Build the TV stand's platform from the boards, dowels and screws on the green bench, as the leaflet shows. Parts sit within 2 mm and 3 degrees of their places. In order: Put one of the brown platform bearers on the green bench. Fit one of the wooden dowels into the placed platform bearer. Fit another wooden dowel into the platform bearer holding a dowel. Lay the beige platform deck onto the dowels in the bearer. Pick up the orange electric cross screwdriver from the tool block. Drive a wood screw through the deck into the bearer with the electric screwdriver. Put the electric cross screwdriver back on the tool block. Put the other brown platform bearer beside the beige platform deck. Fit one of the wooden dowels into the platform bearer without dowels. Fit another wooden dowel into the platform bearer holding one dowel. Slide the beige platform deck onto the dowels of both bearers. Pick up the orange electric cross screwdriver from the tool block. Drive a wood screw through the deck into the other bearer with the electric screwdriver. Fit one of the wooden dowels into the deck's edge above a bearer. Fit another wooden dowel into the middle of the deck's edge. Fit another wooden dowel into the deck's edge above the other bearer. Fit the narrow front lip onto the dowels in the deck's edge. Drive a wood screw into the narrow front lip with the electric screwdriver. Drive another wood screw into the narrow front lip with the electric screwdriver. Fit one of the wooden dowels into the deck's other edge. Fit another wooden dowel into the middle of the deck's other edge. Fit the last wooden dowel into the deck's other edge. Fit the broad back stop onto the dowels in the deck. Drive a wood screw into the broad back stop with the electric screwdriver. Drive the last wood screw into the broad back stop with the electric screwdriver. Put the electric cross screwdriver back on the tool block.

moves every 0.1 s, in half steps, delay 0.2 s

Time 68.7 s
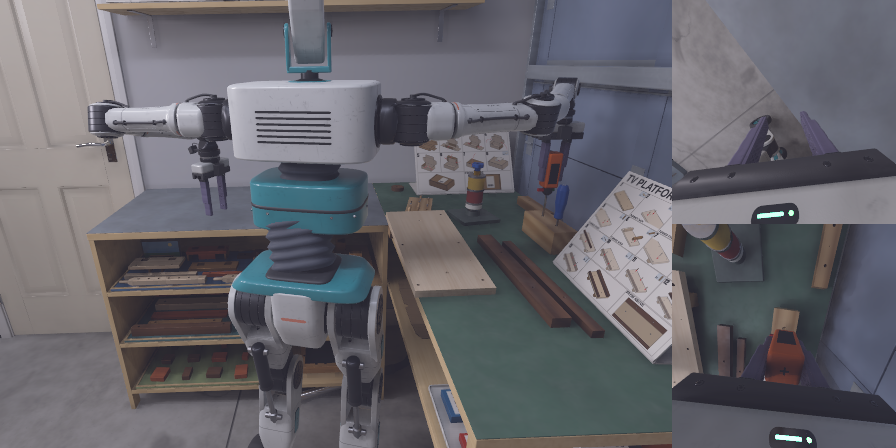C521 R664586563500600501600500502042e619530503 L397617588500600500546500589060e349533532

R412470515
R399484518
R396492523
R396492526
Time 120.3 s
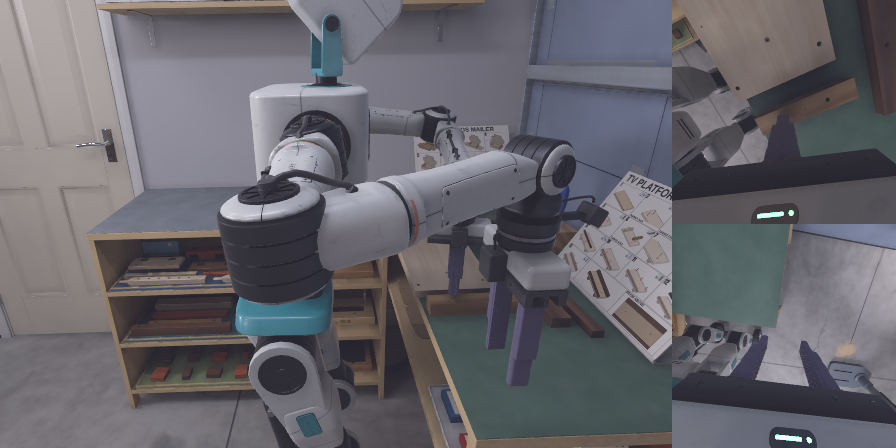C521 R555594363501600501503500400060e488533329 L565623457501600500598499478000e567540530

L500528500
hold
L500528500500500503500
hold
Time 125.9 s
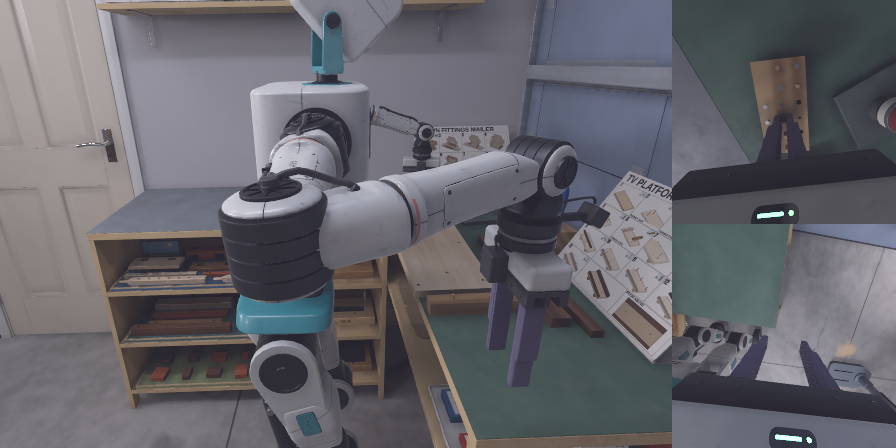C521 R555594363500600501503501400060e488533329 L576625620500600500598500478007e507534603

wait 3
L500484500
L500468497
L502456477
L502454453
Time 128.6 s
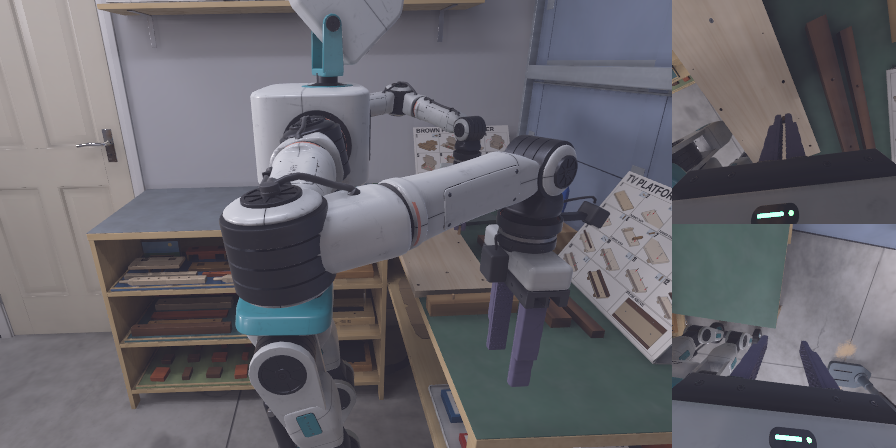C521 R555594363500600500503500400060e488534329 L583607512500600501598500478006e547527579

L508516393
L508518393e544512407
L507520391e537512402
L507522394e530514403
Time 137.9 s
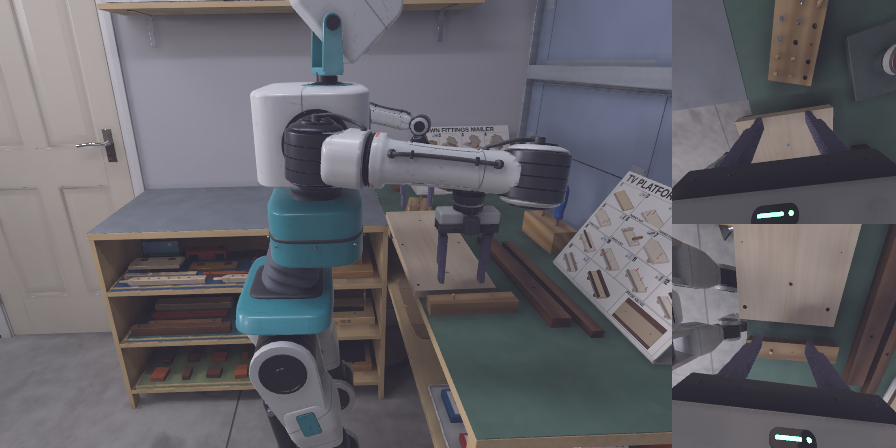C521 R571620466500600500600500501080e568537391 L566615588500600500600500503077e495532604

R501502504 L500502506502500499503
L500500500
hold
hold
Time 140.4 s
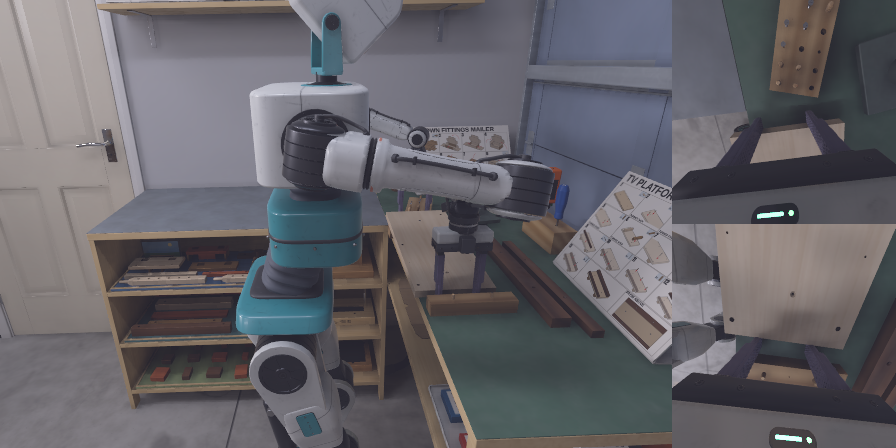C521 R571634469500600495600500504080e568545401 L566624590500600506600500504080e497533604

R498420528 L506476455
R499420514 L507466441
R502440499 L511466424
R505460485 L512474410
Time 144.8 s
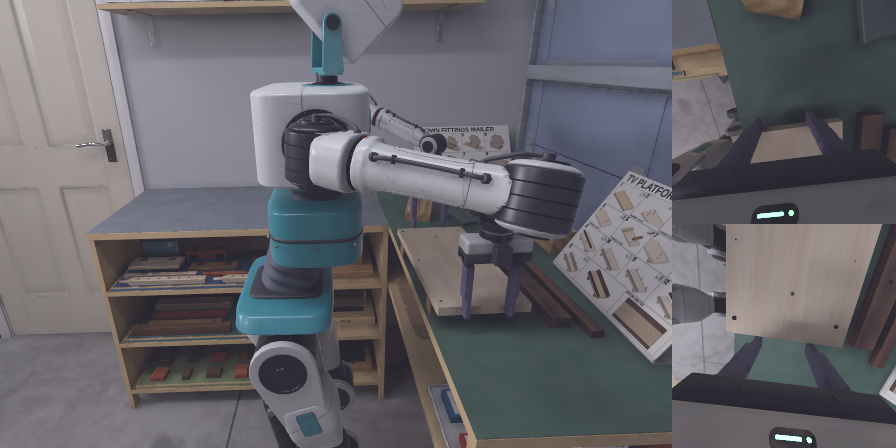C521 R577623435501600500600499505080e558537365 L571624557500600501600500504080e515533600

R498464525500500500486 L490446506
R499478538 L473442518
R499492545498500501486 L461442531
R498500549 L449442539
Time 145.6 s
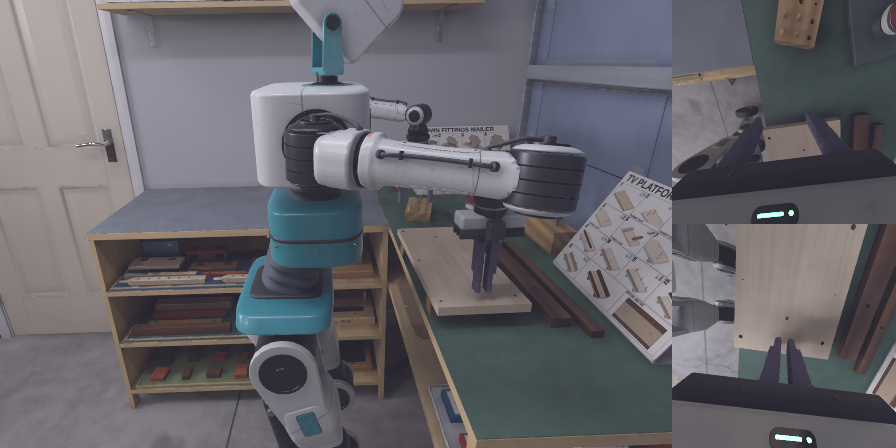C521 R576615448501600500600499505007e563534376 L560603567501600500600499505080e494532604

R499512530 L477478517
R499518517 L489488509
R500522506
R500522500
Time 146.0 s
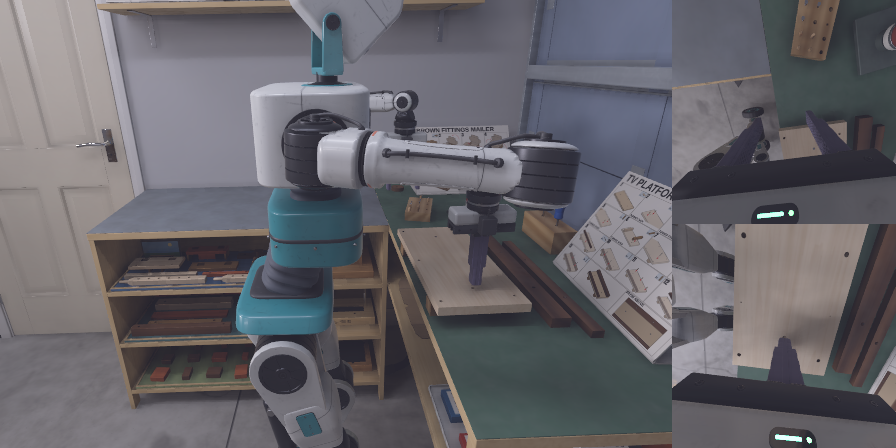C521 R576616457501600500600499505000e566535384 L552595572500600500600500504080e484533604

R500518500
R500514500
R500520500
R500526500
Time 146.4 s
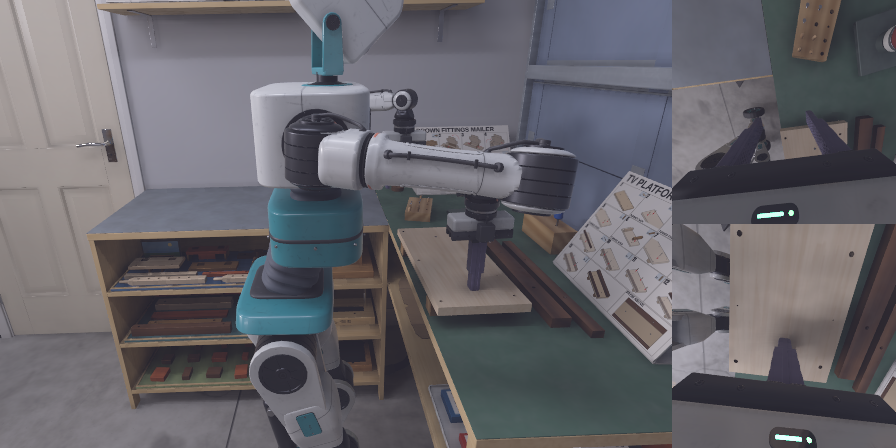C521 R576620458501600500600499505000e566537385 L552594573500600500600500504080e484533604

R500530500
R501534502
R501538502
hold
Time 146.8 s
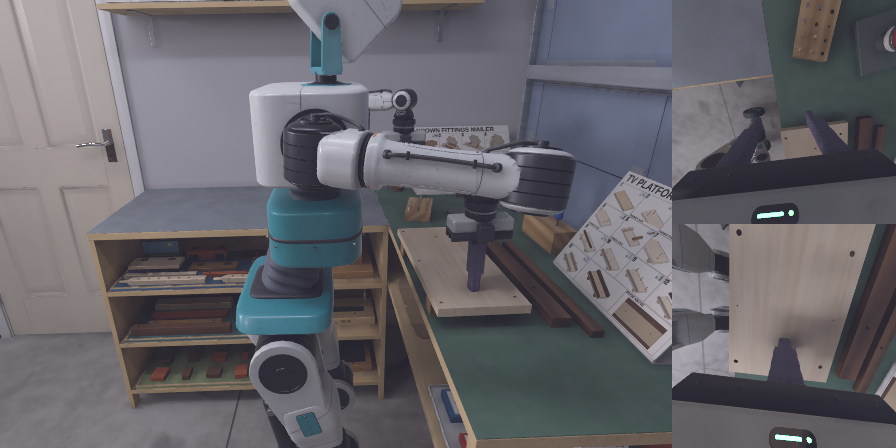C521 R576621457502600500600498505000e566537385 L551594573500600500600500505080e484533604

hold
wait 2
L507502502
hold
R500536503
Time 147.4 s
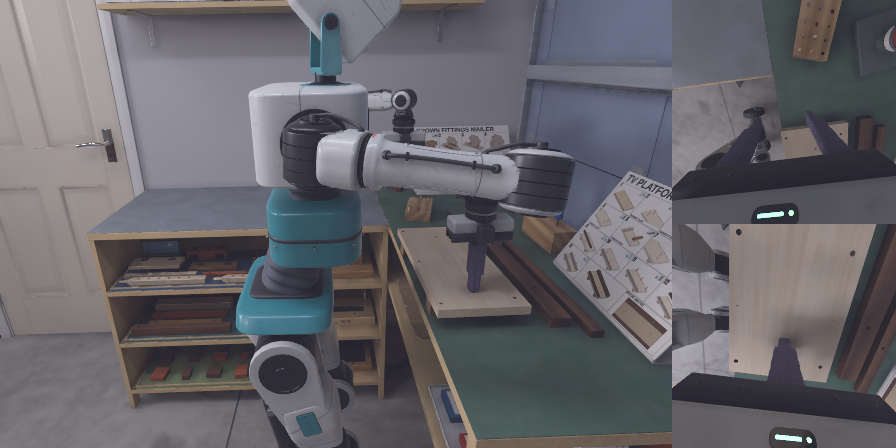C521 R576621457501600500600499505000e566538385 L551594573500600500600500504080e484533604

hold
hold
R500518503
R500500497
R501482473
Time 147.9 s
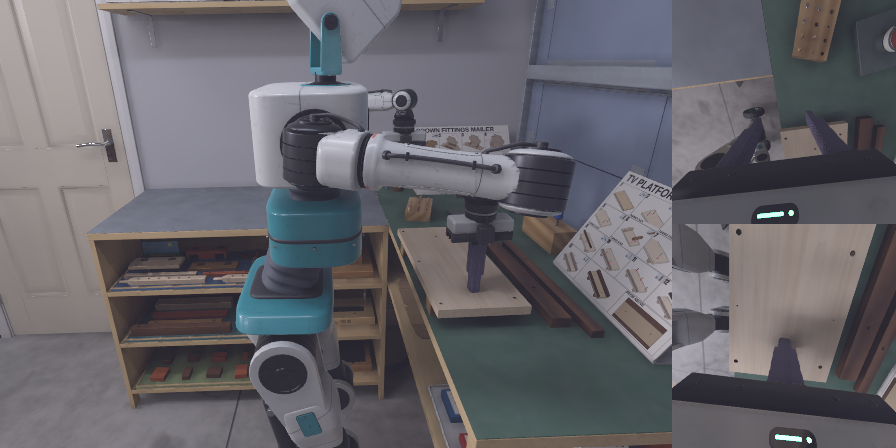C521 R576621457501600500600499505000e566538385 L552594573500600500600500504080e484533604

R501466443
R499468416
R500480399 L502500499
R498488393e447480408
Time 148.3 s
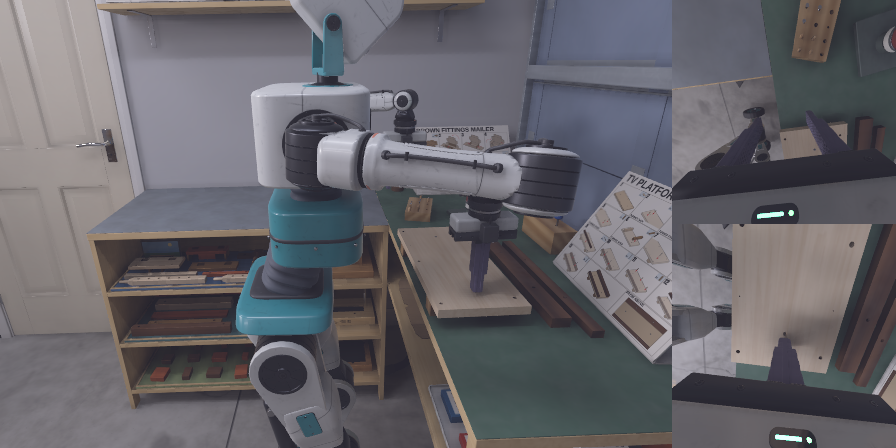C521 R576618452501600500600499505000e564536378 L552594573500600500600500505080e484533604

R495490393498500501500
R491490394
R488494394
R484494395
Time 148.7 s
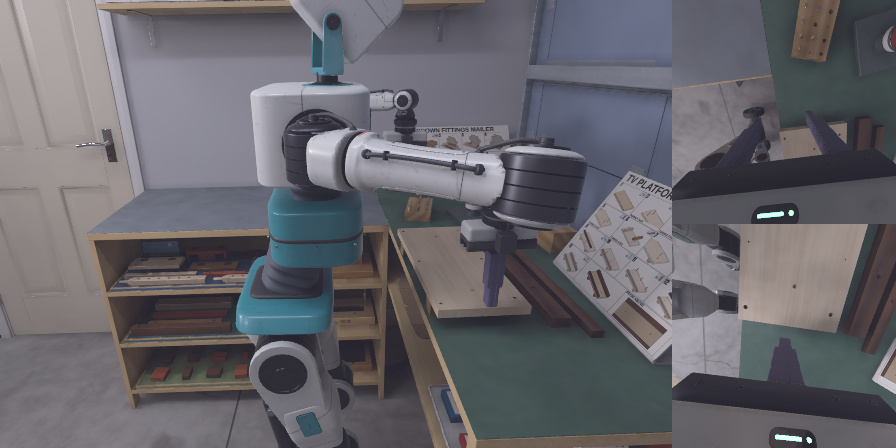C521 R576614429502600501600498505000e553532358 L552594573500600500600500505080e484533604

R481494395
R477496396498500501500
R472498397
R465500398
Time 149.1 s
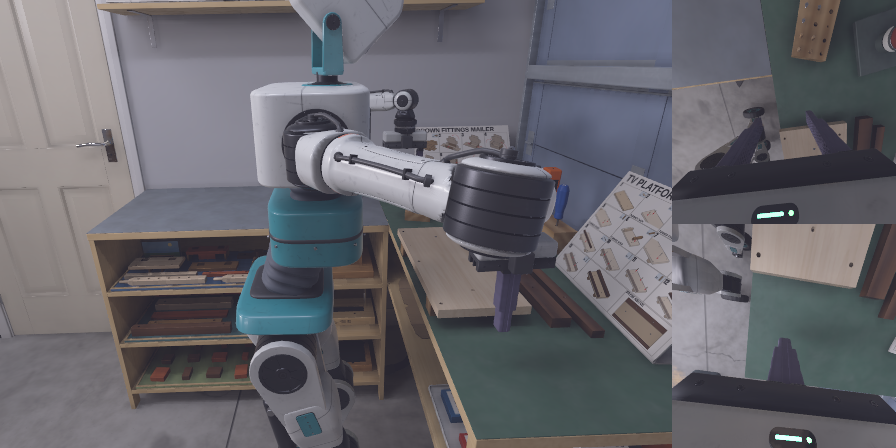C521 R572612406501600501600499505000e534531341 L552594573500600500600500505080e484533604

R464502399
R458504402
R455504404
R452506407
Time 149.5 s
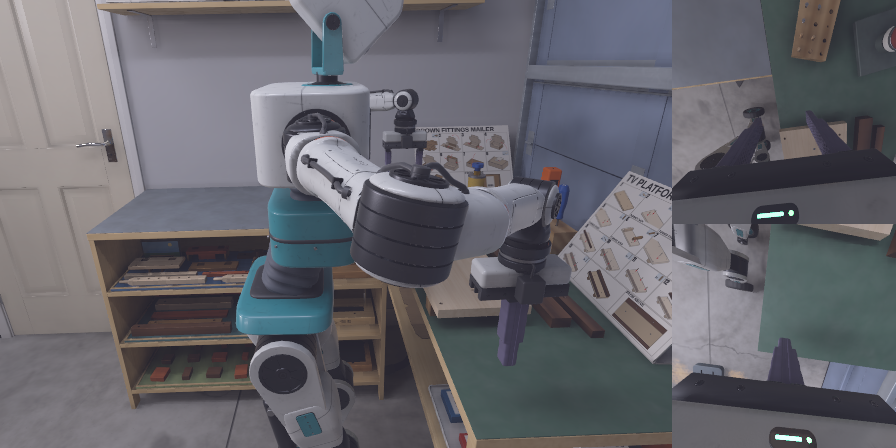C521 R565612383501600501600499505000e512532331 L552594573500600500600500505080e484533604

R449508407
R444508408e403510507 Le499500498
R441510411e405510513
R438512416498500501500e415506518
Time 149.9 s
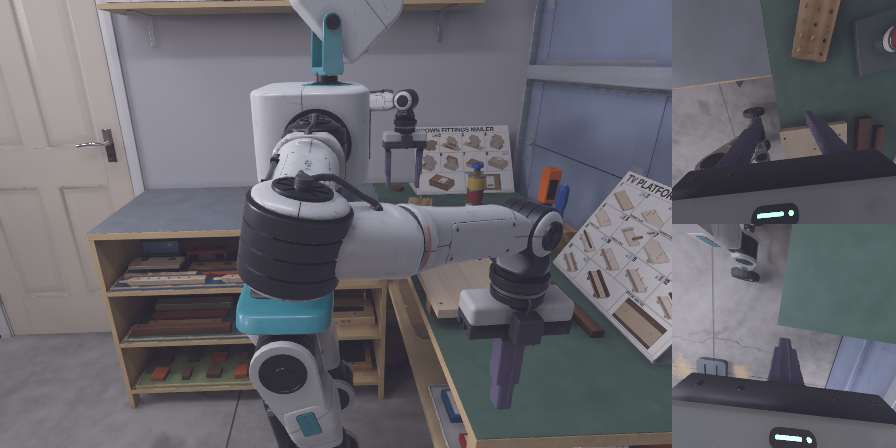C521 R555613363501600501600499505000e488532329 L552594573500600500600500505080e484533604

R435512416e419504522
R438512422
R442512429
R454510447
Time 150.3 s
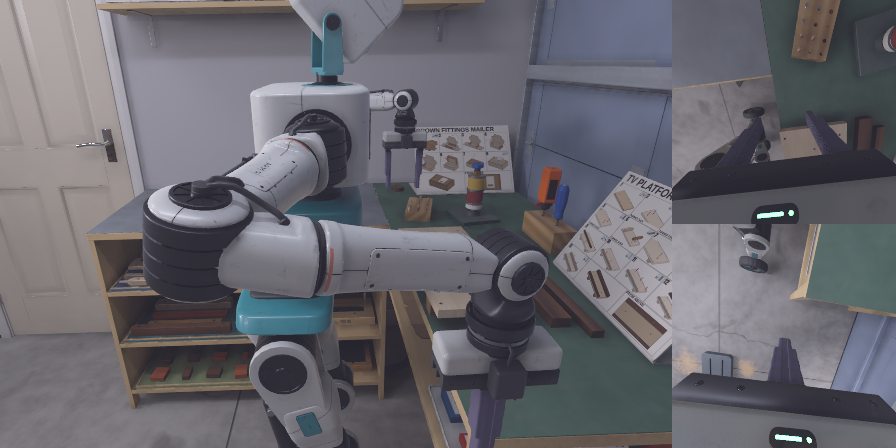C521 R541616344501600501600499505000e468534333 L552594573500600500600500505080e484533604

R471506467
R486502483
hold
hold
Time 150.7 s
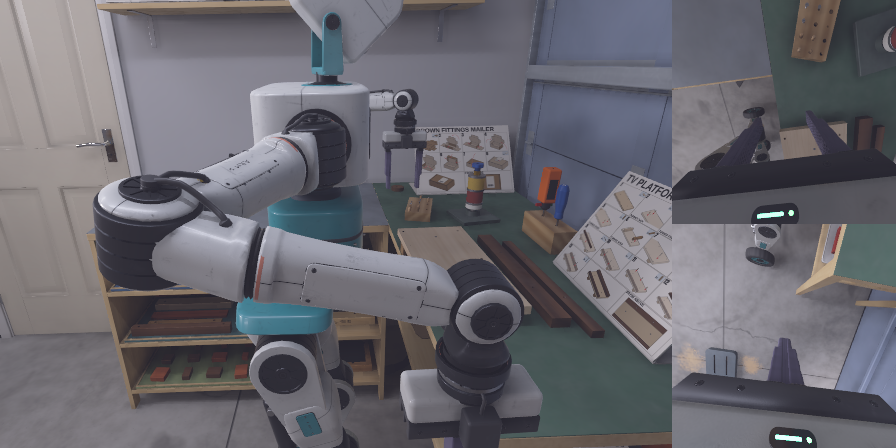C521 R532618332501600500600499505000e458533337 L552594573500600500600500505080e484533604

hold
hold
hold
B500500504
B500500510
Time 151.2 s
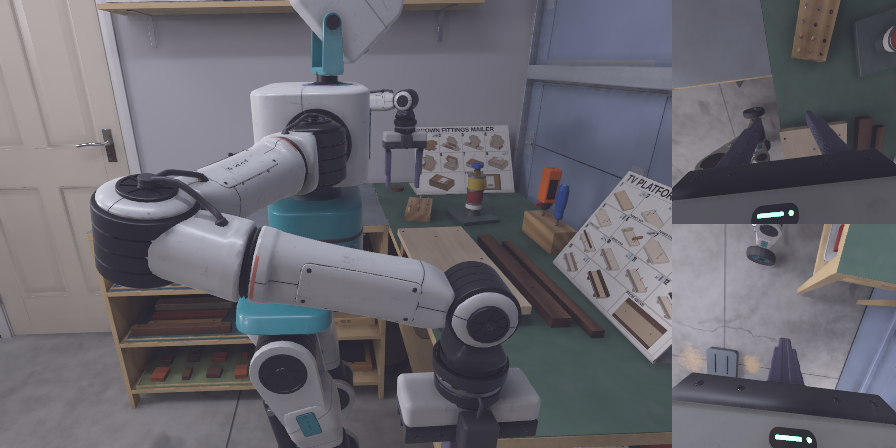C521 R531618331500600500600500505000e458533337 L552594573500600500600500505080e484533604

B500500517
B500500523
R503500500 L498500501 B500500530
B500500536
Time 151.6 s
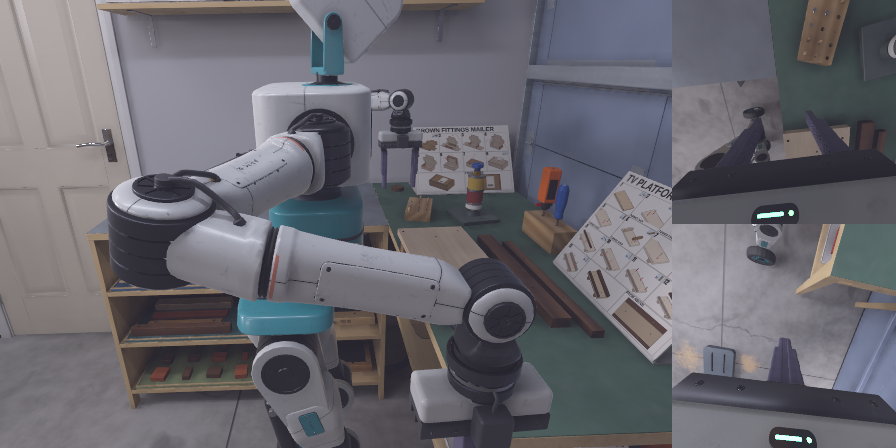C521 R536618333500600500600500508000e461533336 L548594575500600500600500508080e480533604

B500500543
B500500549
B500500554
L498500501 B500500559
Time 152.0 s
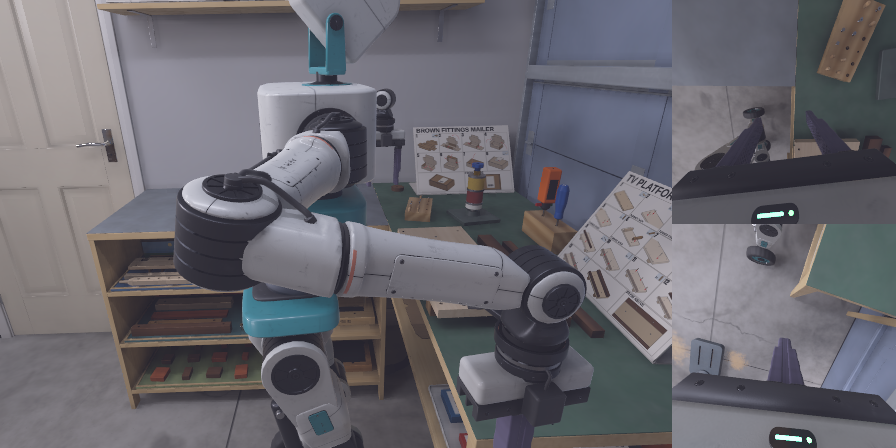C521 R551618341500600500598500520000e476533335 L535594583500600500598500520080e465533604

B500500564
R501500502 B500500568
B500500572
B500500576
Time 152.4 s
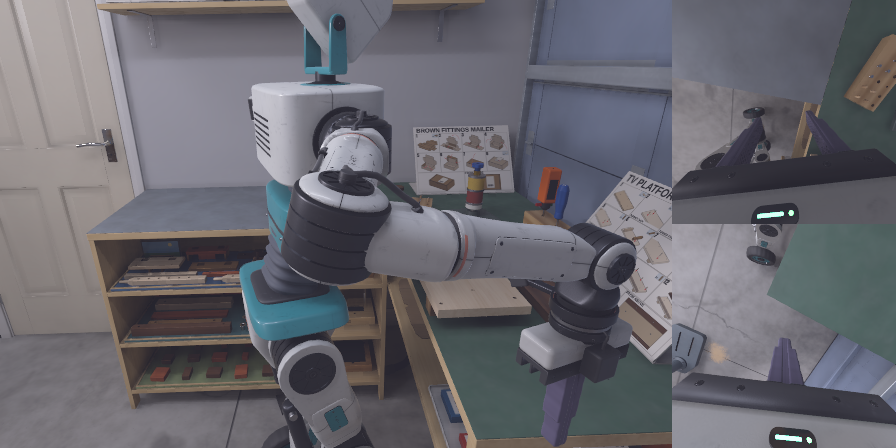C521 R573618357500600500593500538000e499533337 L512594592500600500593500538080e441533599

B500500578
B500500580
B500500582
B500500584
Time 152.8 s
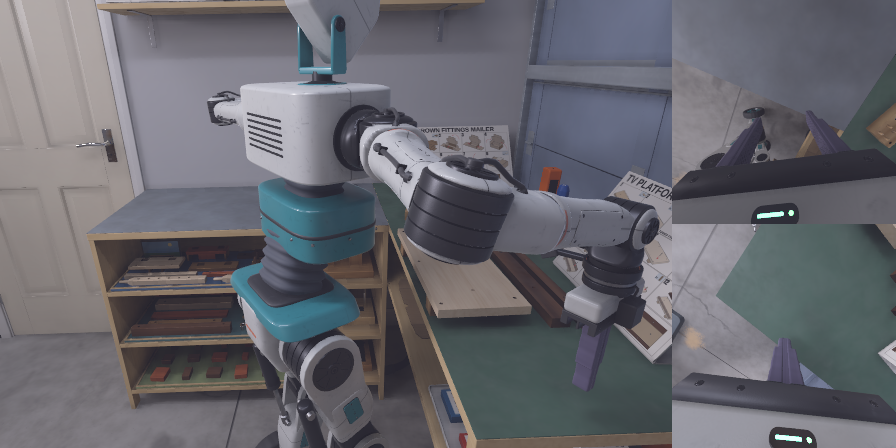C521 R596618382500600500581500558000e528533345 L482594596500600500581500558080e412533587

B500500584
R500500500500500500500 B500500584
B500500583
B500500582
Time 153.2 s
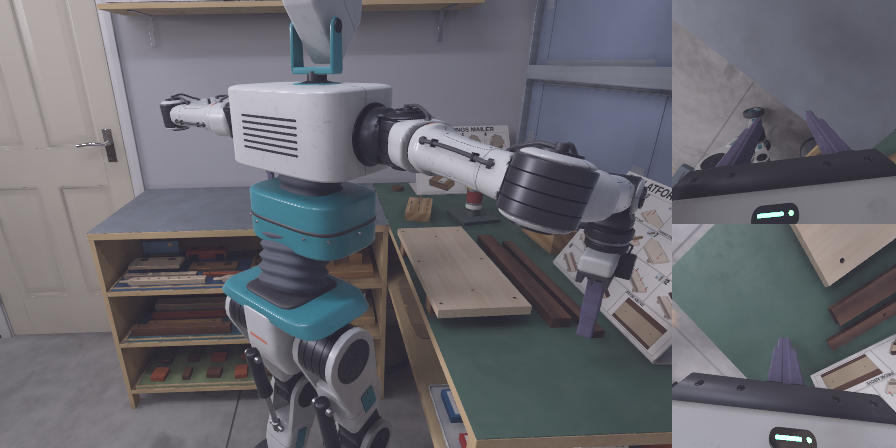C521 R614618414500600500564500577000e557533361 L449594593500600500564500577080e383533567

B500500581
B500500578
B500500575
B500500572
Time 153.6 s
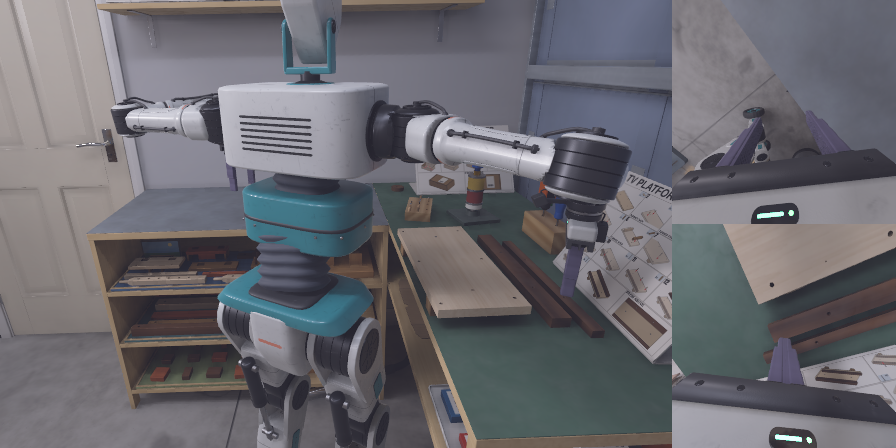C521 R622618450500600500543500590000e581533384 L419594582500600500543500590080e361533540

B500500569
B500500564
B500500559
B500500554
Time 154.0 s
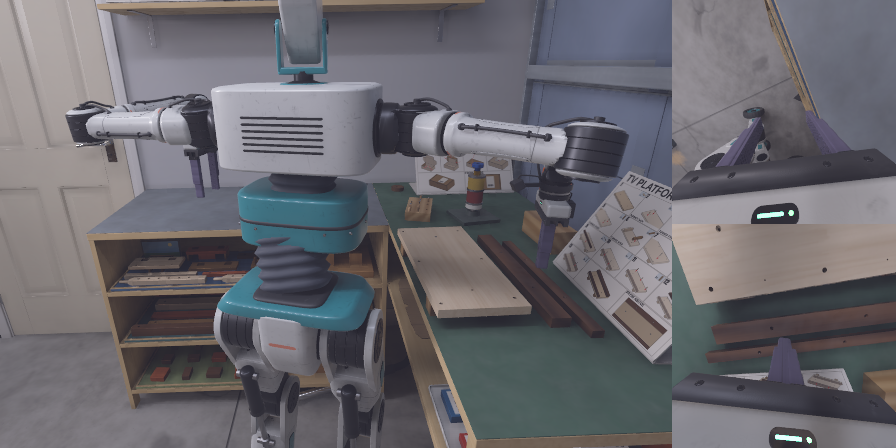C521 R623618481500600500522500597000e597533409 L396594566500600500523500597080e348533512

B500500548
R502500499 B500500542
B500500537
L501500502 B500500530
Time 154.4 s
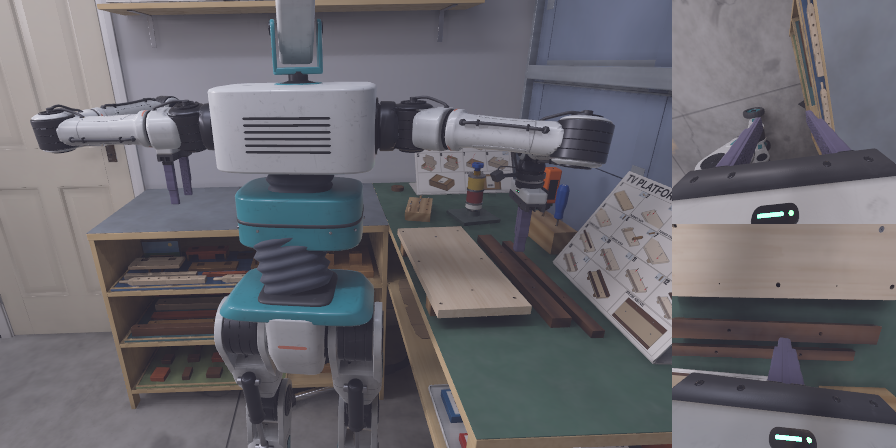C521 R619618504500600500507500600000e605533430 L381594552500600500507500600080e342533490

R499500498 B500500523
B500500517
R500500497 L501500502 B500500510
R502500499 B502500504
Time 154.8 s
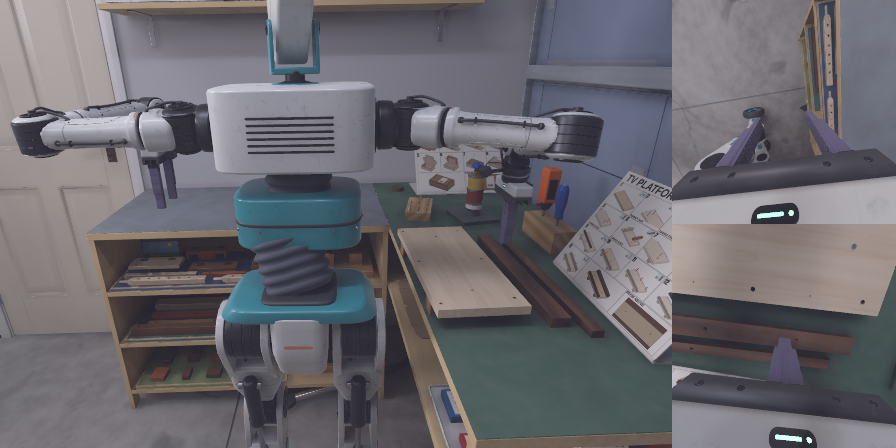C521 R615618515500600500498500600000e608533442 L374594543500600500499500600080e341533477

B511500502
B525500503
L500502503 B539500505
B550500507
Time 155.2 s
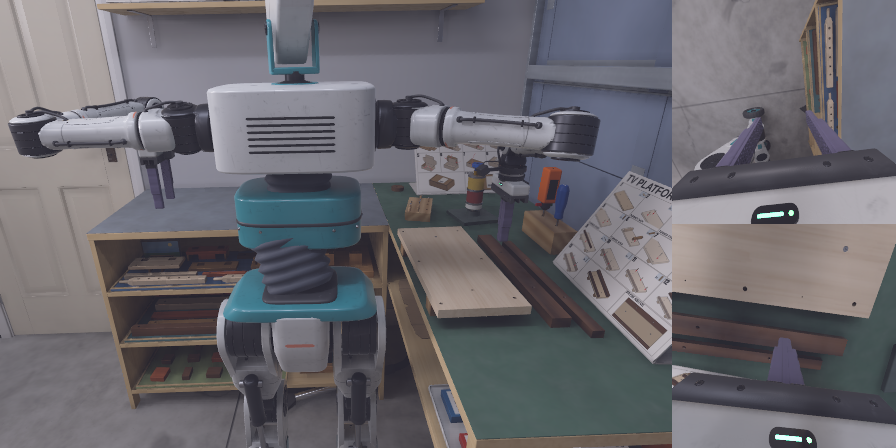C521 R614618520500600501497499600000e608533446 L373594544500600500497500600080e341533476

B556501508
B558501509
B554500508
B545500507
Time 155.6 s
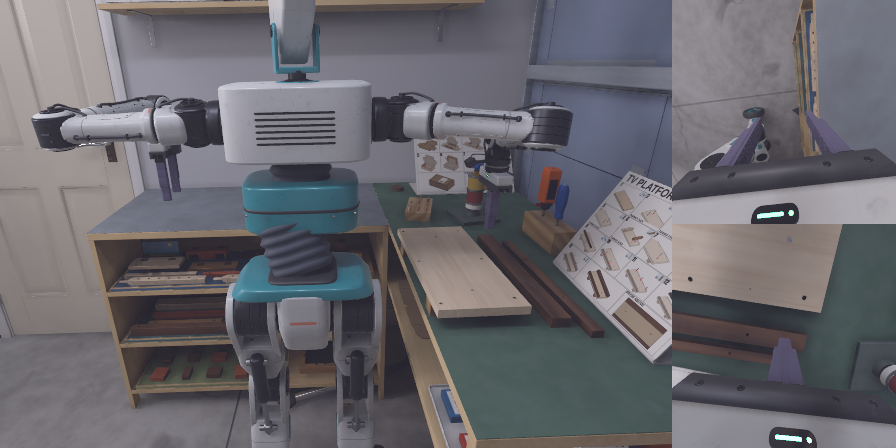C521 R613618545500600500495500600000e608533468 L371594565500600500495500600080e340533494

B532500505
B517500502
hold
hold
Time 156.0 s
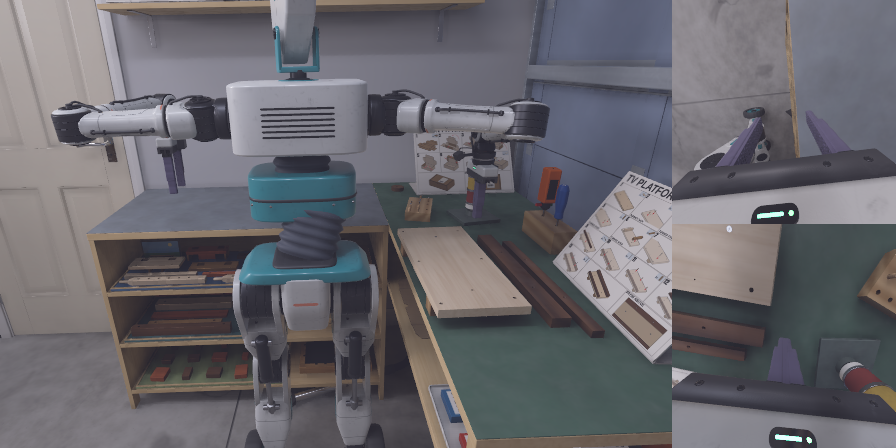C521 R611618566500600500493500600000e608533491 L369594581500600499493501600080e340533511

hold
hold
hold
hold
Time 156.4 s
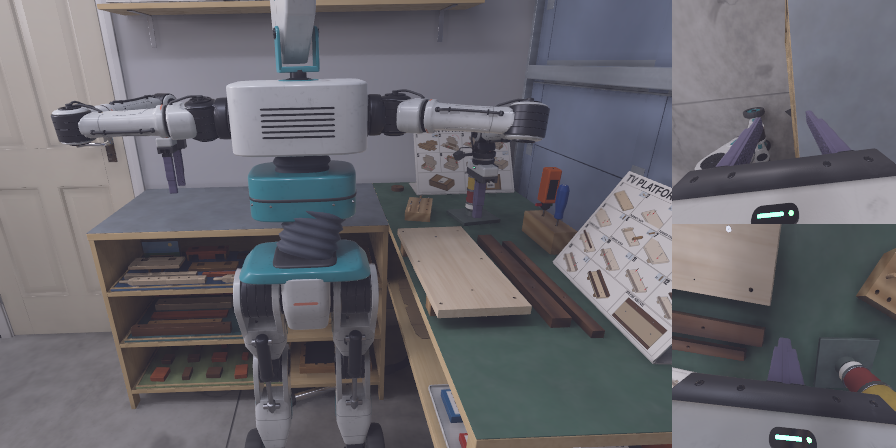C521 R612618565500600500493500600000e608533492 L369594580500600500493500600080e340533512

hold
R506492500500506500500
R513480500500514500510
R521466497500522500509
R530456498500530500513
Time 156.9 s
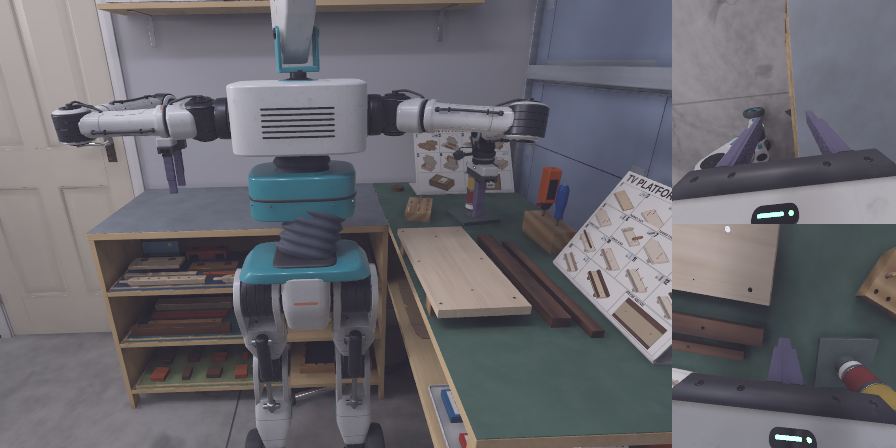C521 R612617565500600500494500600000e608533492 L369594581500600500493500600080e339533512

R533452498500534500500
R536448498500536500509e500502500
R536448498500536500500e500506500
R536448498500536500506e502504506
